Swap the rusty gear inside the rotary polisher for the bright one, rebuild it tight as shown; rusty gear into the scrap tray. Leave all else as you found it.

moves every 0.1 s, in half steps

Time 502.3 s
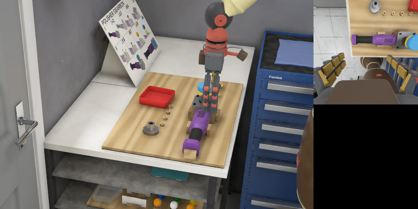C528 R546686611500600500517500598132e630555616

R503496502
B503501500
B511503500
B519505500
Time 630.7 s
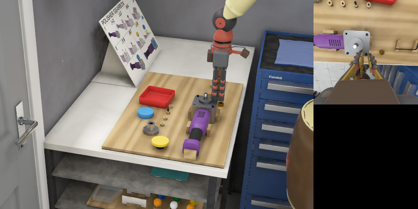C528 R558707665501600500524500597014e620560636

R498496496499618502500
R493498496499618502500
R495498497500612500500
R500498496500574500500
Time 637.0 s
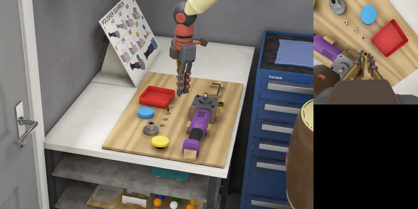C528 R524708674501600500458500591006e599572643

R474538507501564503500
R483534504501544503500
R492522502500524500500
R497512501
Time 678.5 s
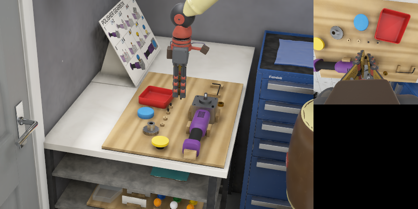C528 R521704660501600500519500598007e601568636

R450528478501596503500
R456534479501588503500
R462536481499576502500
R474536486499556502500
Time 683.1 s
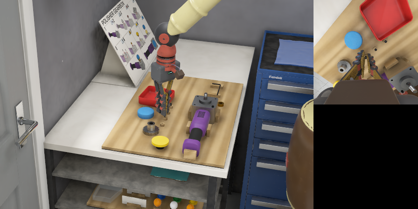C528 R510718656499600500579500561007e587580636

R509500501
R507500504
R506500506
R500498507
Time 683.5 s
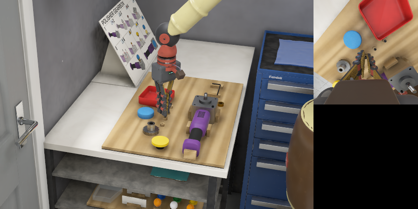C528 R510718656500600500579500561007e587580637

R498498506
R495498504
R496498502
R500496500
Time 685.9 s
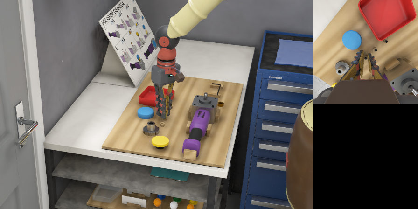C528 R510721656500600500579500561013e586581637

hold
R503492499
R504486500500502500500
R508472498500506500500
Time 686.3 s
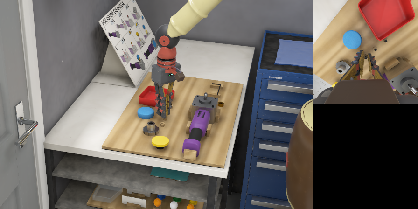C528 R510719656500600500580500560013e586581637

R515454498500516500500
R528436497500532500500
R546424494500548500500
R563420490500566500500
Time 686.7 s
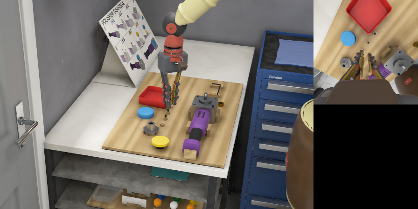C528 R517707655499600500592500538013e594573635

R574422488498580499500
R581434488498590499500
R584446487498594499500
R586464488499594497500
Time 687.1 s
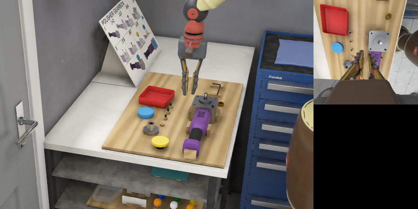C528 R533694652499600500597501477013e611561631

R583480489499592497500
R576502489499584497500
R566522490498572499500
R550538492498554499500
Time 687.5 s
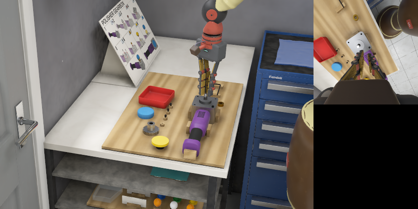C528 R548696650499600500570500429013e622557628

R534544495499536497500
R520536498501520498500
R512526500500510500500
R506512499
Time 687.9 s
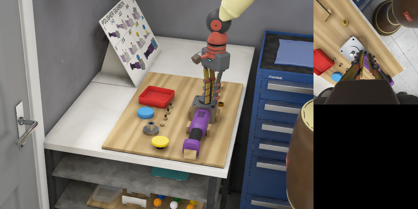C528 R551704649500600500560500420013e620559629

hold
hold
hold
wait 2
R503506502
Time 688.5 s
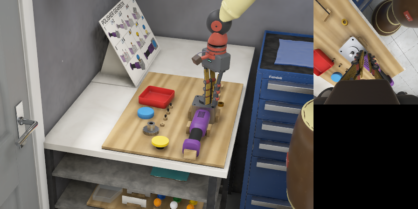C528 R551704649500600500560500420013e620559629

R502514504
R503516502
R502512501500504500500
R502506501500524500500
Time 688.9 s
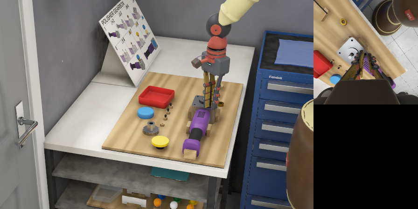C528 R551708649500600500558500419013e618560630

R501500503500540500500
R501498503500534500500
hold
hold
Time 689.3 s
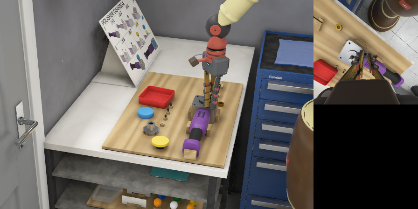C528 R550708650500600500542500409013e617561630

hold
R502498501500500500487
hold
hold
Re489494502
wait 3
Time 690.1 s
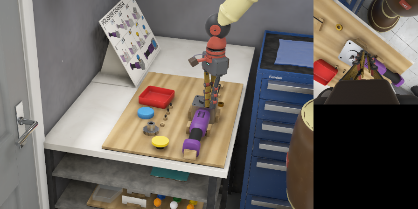C528 R550708650500600500542500409008e617560630

hold
hold
hold
R506496499500474500500
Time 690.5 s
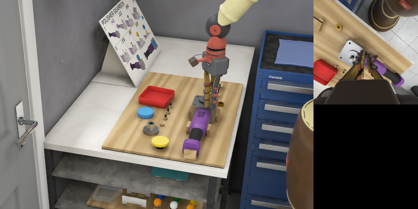C528 R550708650500600500542500409007e617560630

R507496497500430500500
R507496497500396500500
R507496497500382500500
R508496498500380500500
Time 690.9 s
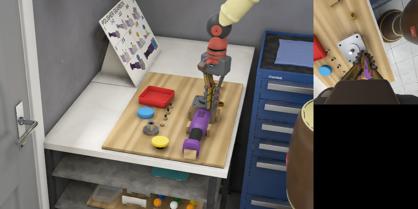C528 R551708649500600500587500451006e618560630

R510496499500380500500
R509496501498380499500
R508496503499380497500
R510496504501380498500
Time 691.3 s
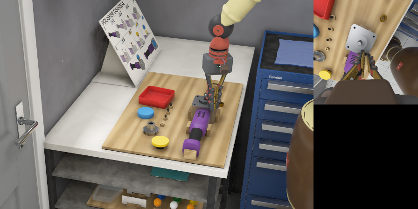C528 R553708649500600500595500532006e618560630

R508496505500380500500
R506496506500380500500
R506496506500380500500
R505496508502380501500
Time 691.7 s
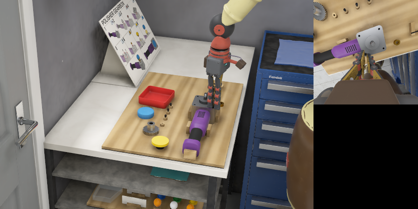C528 R554708650500600500539500592006e619560630

R503496507502380501500
R500496507503380499500
R500496507501380498500
R498496506500404500500
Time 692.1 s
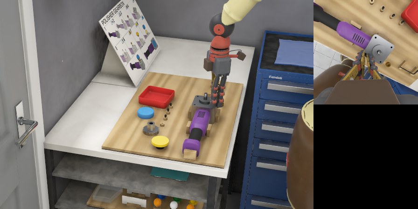C528 R554707651500600500458500591006e619560630

R501496503500450500500
R502496501502484501500
hold
hold
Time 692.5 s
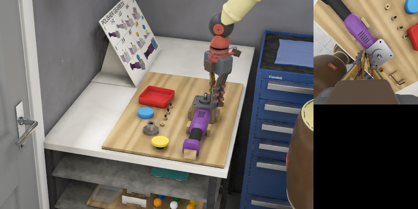C528 R553707651500600500438500578006e619560630

R502498501499502502510
R502498501500502500508
R502498501500500500500
hold
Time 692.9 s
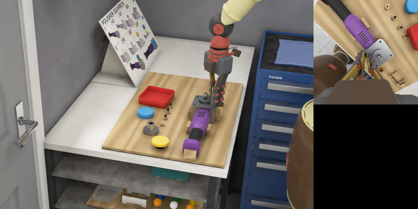C528 R553707652500600500438500579009e619560631

hold
hold
R503496499500508500500
R504496498500546500500
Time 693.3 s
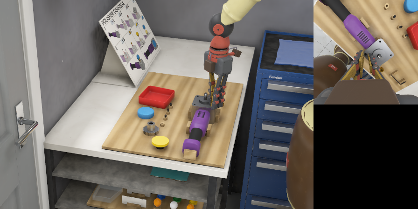C528 R553707651500600500442500581014e619560631

R505496496500588500500
R504498493500614500500
R503498492500618500500
R502498494500618500500
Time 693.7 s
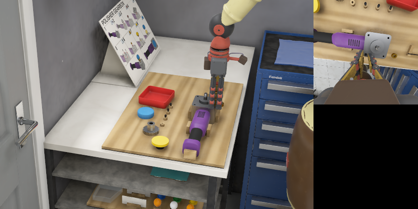C528 R553707650500600500515500599014e619560630

R500496496499618502500
R500496496499620502500
R498496496500620500500
R498498496500618500500
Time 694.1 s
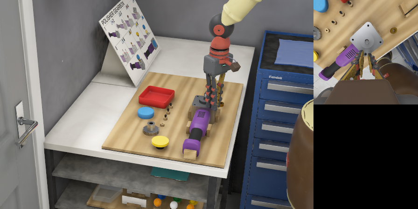C528 R553707649500600500584500555014e619560630

R495498497500618500500
R496498500500618500500
R494496501500618500500
R496496502500618500500
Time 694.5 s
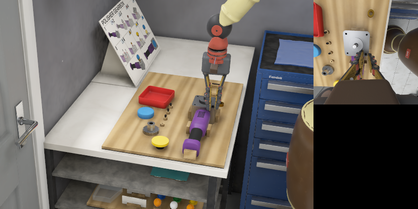C528 R551707649500600500597500476015e618560630

R497496505499618502500
R500498507501620503500
R498498506502612501500
R501498503500572500500
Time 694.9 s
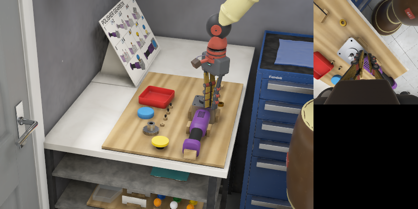C528 R551707650500600500551500414014e617560630

R499496502500530500500
hold
hold
hold
R504498500500500500486
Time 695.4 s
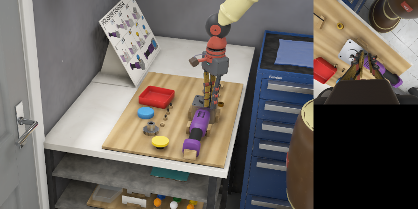C528 R550707650500600500546500411014e617560630

hold
R502498501
hold
hold
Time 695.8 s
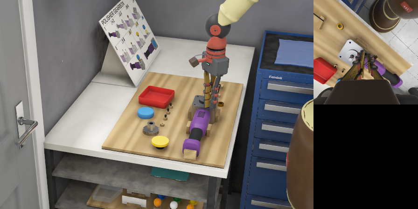C528 R550707650500600500546500411007e617560630

hold
hold
hold
R503496499500474500500
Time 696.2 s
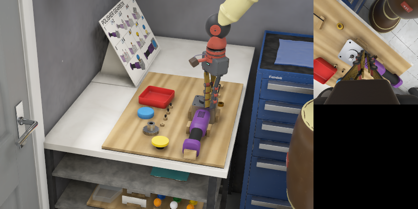C528 R550707650500600500547500412006e617560630

R504496498500430500500
R507496497499396502500
R508496498499384502500
R508496498500382500500
